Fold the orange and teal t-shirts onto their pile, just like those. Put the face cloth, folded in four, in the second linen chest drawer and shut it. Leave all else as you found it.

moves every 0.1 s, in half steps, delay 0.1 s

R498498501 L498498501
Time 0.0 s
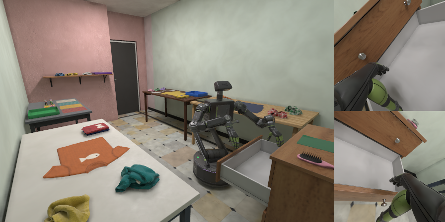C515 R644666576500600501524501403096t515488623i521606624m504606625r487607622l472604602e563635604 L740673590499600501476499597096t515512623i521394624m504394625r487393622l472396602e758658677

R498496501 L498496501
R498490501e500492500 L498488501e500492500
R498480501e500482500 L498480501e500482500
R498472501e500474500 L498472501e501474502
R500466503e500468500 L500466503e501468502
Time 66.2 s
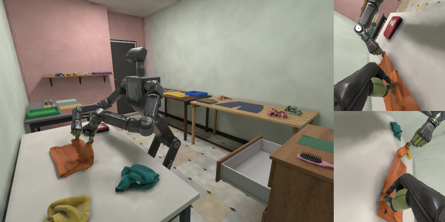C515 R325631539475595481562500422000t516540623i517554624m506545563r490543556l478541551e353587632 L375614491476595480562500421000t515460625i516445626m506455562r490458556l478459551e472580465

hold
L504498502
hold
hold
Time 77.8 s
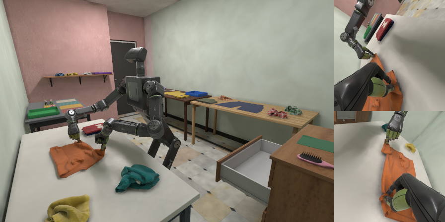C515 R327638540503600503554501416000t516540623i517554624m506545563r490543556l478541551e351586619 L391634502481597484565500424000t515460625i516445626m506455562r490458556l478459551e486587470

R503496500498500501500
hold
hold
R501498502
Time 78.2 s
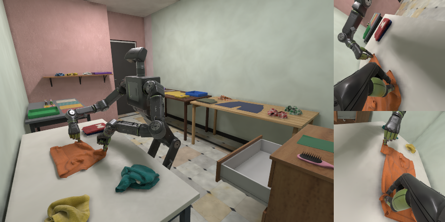C515 R327638540503600502555500416000t516540623i517554624m506545563r490543556l478541551e351586620 L392636503481597484565501424000t515460625i516445626m506455562r490458556l478459551e487587471

L503498500498500501500
L500494500500500500500
R500496500502500499500 L496490495502500499500
R499496498 L491484491503500498500
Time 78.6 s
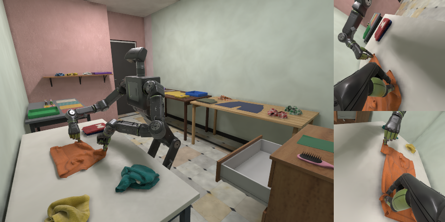C515 R327638541503600502555500416000t516540623i517554624m506545563r490543556l478541551e351586620 L392635503481597484565501424000t515460625i516445626m506455562r490458556l478459551e487587471

R499494498 L490482490504500495500
R499496498502500499500 L487480489504500495500
R499496498 L486482488504500495500
R499496498500500497500 L485482483504500495500
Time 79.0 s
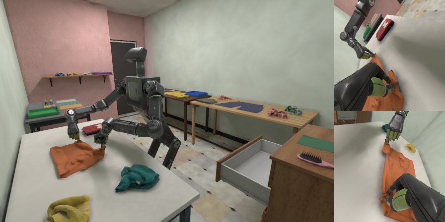C515 R327637540504600503555501416000t516540623i517554624m506545563r490543556l478541551e350586619 L389632501484598487565500424000t515460625i516445626m506455562r490458556l478459551e484586469

R499494498500500497500 L483480483504500495500
R498494497503500498500 L480480483505500496500
R498496497 L481482481506500495500
R498496497502500499500 L479484478505500494500
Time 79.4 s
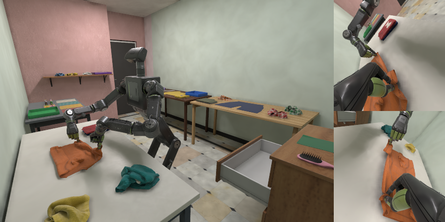C515 R326636539506600505555501416000t516540623i517554624m506545563r490543556l478541551e350585617 L385628497487599490565501424000t515460625i516445626m506455562r490458556l478459551e479584468

R496498498500500497500 L475484476505500494500
R495498496502500496500 L472484476507498492500
R496496495 L470486472507498492500
R496496495502500499500 L469488471504498492500
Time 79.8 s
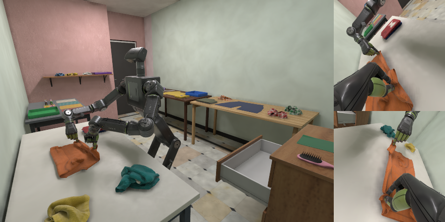C515 R325636538508600506555500416000t516540623i517554624m506545563r490543556l478541551e349584614 L380625492493600495565501424000t515460625i516445626m506455562r490458556l478459551e472582467

R495498496503500498500 L470494472504498492500
R495498496 L471498474505498494500
R495498496502500499500 L470502472504498495500
R495500496502500499500 L471506474504498495500
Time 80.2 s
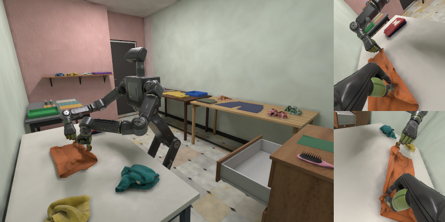C515 R323636537509599507555501416000t516540623i517554624m506545563r490543556l478541551e349583611 L373625485499600499566500425000t515460625i516445626m506455562r490458556l478459551e463580468

R495500496502500496500 L472508476504498495500
R496500495 L473510477504498495500
R496500495502500499500 L475510479504500495500
R495502496502500499500 L479512481504500495500
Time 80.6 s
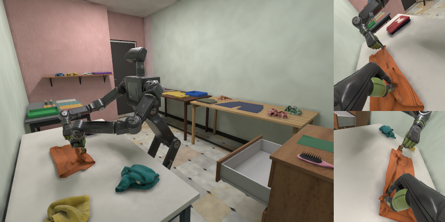C515 R322637536511599509555501416000t516540623i517554624m506545563r490543556l478541551e348581607 L366627480503600502567500426000t515460625i516445626m506455562r490458556l478459551e454579470

R495500496502500499500 L481514484503500498500
R496500495502500499500 L482518486503500498500
R496500495502500499500 L483518487
R496502498502500499500 L486516488500500497500
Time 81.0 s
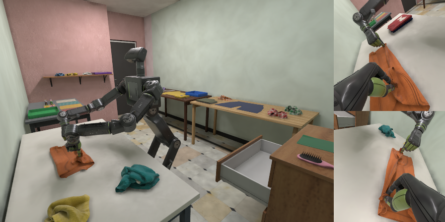C515 R321638535513599510555501416000t516540623i517554624m506545563r490543556l478541551e348580604 L362631476506600505567500426000t515460625i516445626m506455562r490458556l478459551e445577473

R498500497 L487518489500500497500
R499500498 L490512493502500499500
hold
L503498500
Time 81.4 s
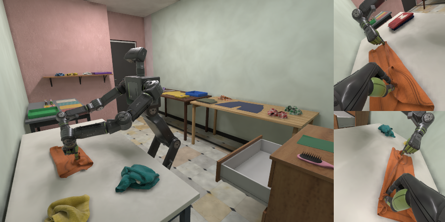C515 R319639534513599511555502416000t516540623i517554624m506545563r490543556l478541551e348579601 L359635474508600506567500426000t515460625i516445626m506455562r490458556l478459551e439575477

R503496500500500500500
hold
hold
hold
Rt504530485i506471484m500500501r500500501 L502498499t505464481i508538479m500500501
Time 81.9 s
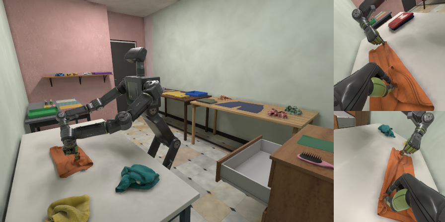C515 R319638534513599511555502416000t516540623i517554624m506545563r490543556l478541551e348579600 L359635474507600506567500426000t515460625i516445626m506455562r490458556l478459551e439575477

R502498499t501512495i502488494m500500502r500499502l500499501 L499498498t502485492i503518492m500501505r500502502l500501501
R499498498t500490501i499510501m500499506r500499505l501498505 L499498498t501509499i500492499m500499507r500502507l501502506
Rt500483501i499518501m500499510r500498505l501498508 L500498500t500518500i499480500m500501509r500502509l501502507
R500496500t499480502i498520502 L499500498t500520500i499480499m500501507
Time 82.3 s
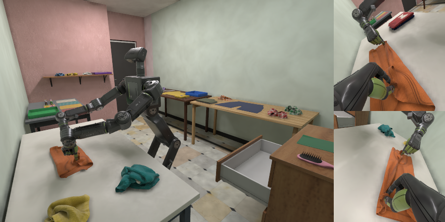C515 R319639534513599511555502416000t516536623i517558624m507544567r490542560l479540554e348578600 L359635474507600506567500426000t515463624i516443625m506455568r490460561l479460555e438574477

R502496499t500488501i499511501r500500502 Lt499513500i499487499r500499503l500500503
R502496499t500496500i500502500m500500502r500500502 L499498498t500504500i500498500r500500501
R500498497t500501500i500499500r500500502 L499498498t500499500l500500501
R494496495497500502500r500500502 L495496496498500501500i500502500
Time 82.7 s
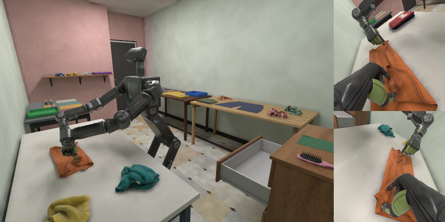C515 R318638533513599511555502416022t515521624i515573626m507544574r490541563l479539559e348578599 L358635473507600506567500426023t515480624i515427625m506456574r490460566l479461559e436574478

R487494489495500506500r500500502 L491494491496500505500
R483492487494500509500 L487490489495500506500
R485488486494500509500r500499501 L487486489495500506500
R486486488491500509500r500499501 L490482493493500508500
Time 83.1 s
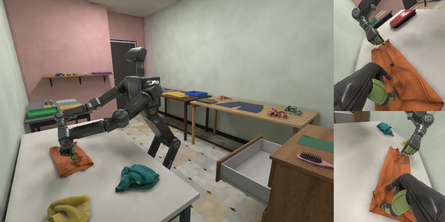C515 R315638531509599507555501416021t515522624i515572626m507544574r490541565l479539559e347576596 L355634471504600504567500426021t515478624i515428625m506456574r490460566l479461559e434572479

R489482488490500510500 L492480493493498508500
R492478493491500511500 L498476494493498508500
R497474500493500510500 L502470496493500508500
R501464504494500509500e491500531 L508462494495500506500
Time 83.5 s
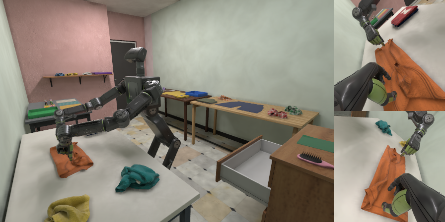C515 R312634528501600501555500416021t515522624i515572626m507544574r490540566l479539559e347576598 L353630469499600499568500426021t515478624i515428625m506456574r490460566l479461559e436572477

R501454504494500509500 L513454488496500505500
R500450507495500506500 L520452483498500504500e521484475
R500450507495500506500 L522454479498502504500
R500452510 L526460478
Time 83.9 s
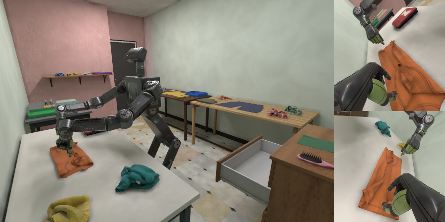C515 R311625529496600497555500416021t515522624i515572626m507544574r490540566l479539559e345576605 L355621466495600496567500426021t515478624i515428625m506456574r490460566l479461559e441571472

R501458512498496501500 L530466483
R501460512 L535470487500502500500
R501464514498496501500 L539474486498504501500
R503468518 L541476488
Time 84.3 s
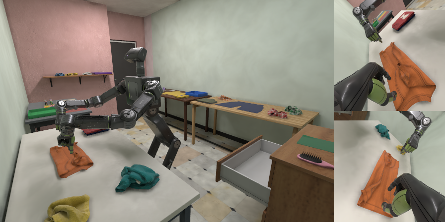C515 R311616531494600495557499418021t515522624i515572626m507544574r490540566l479539559e343574609 L361614462494600495566500425021t515478624i515428625m506456574r490460566l479461559e448569467

R505472516500496500500 L542480489
R502474516 L540484490500502500500
R502478513501498502500 L534488492
R503486510 L521492495
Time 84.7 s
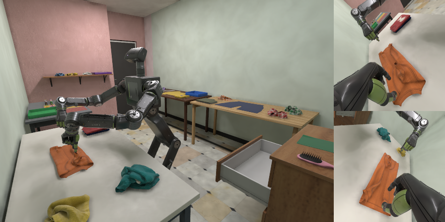C515 R311611535494600495558500419021t515522624i515572626m507544574r490540566l479539559e342573612 L370611459493600495565500424021t515478624i515428625m506456574r490460566l479461559e456569464

hold
hold
hold
hold
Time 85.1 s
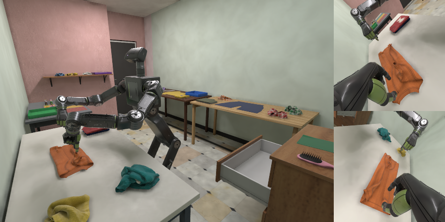C515 R311610535493600495559500419021t515522624i515572626m507544574r490540566l479539559e342572614 L371610459494600495565500424021t515478624i515428625m506456574r490460566l479461559e458569463

R503498500
R511502505498500501500t500505500i500494500 L502502513498500501500t500497500i500502500
R522510513495500504500 L503508535496500505500t501490498i501509498m500500498r500499498l500500499
R531516522495500506500i500496499 L506514552495500506500t500495499i500504499m499500500r500499500l501500500
R539520526495500506500t501514497i502486496m500500498r500500498l500500499 L505518561495500506500t501489498i501510498m500500498r500500498l500500498
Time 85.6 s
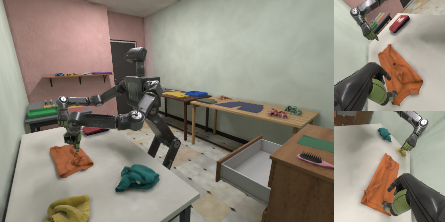C515 R313611536492600494559500419015t515525624i515568626m507544574r490540566l479539559e343574616 L371611462492600494565500424016t515475624i516431625m506456573r490460565l479461559e460571463

R540524525495500506500t500501500i500499500m499500500r499500500l500500501 L504520564495500506500t499505501i499496501m500500502r500500501l500500501
R540528525493500508500r500500501l500500501 L504524564496500508500
R537530523493500508500m500500501r500500501 L504528559494500509500m500500502e518520507
R535532521493500508500 L503530555494502509500
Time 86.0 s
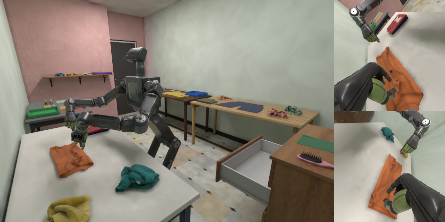C515 R321616541487599490559499419009t515530624i516564625m506544574r490540566l479539560e347579628 L372616475487599490565501424014t515473624i515432625m506457574r490460565l479461559e465576465

R532532516491502509500i499501500 L500530547493502510500
R523534511491502509500 L496530535493500510500
R515534507493500508500 L494532526493500508500
R510536503494500509500 L495532516493500508500
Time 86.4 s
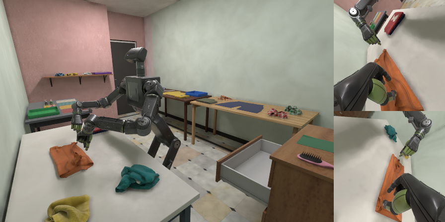C515 R327624545481597484558498418012t515528624i515566625m506544574r490540566l479539560e352584637 L371623485480597485564501423018t514476624i515431625m506457575r490459566l479461560e468581467

R507536500494502509500 L494532512494500509500
R509534499495502506500 L495532511496500508500
R507532500495500506500 L497528510495500506500
R507530500495500506500 L499528508495500506500
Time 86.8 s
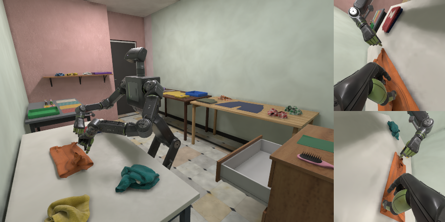C515 R328632545475595480557498418012t515528624i515566625m506544574r490540566l479539560e355587640 L369630488475595481564501423018t514476624i515431625m506457575r490459566l479461560e469585469

R504528499495500506500 L501524504495500506500
R504524499496500505500 L501522502496500505500
R502518499497500502500 L498516497498500504500
R495506494 L491508491
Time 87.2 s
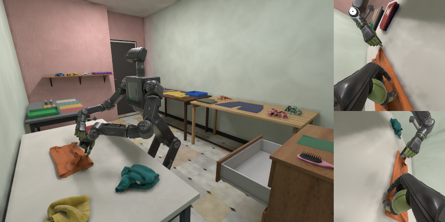C515 R329638544471593477557497418012t515528624i515566625m506544574r490540566l479539560e358589641 L369636489471593477564501423018t514476624i515431625m506457575r490459566l479461560e470587471

R490498490 L485498489
R489496488 L481496484
R487498489 L480496483
R486498488 L479496481
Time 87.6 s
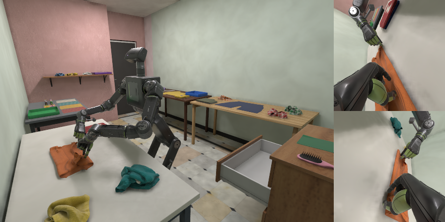C515 R327639543471593476557497418012t515528624i515566625m506544574r490540566l479539560e358590638 L365637486471593477564501423018t514476624i515431625m506457575r490459566l479461560e467587472

R485496486 L477498482
R484496485 L476498481
R482498486 L475498479
R481498484 L472496478
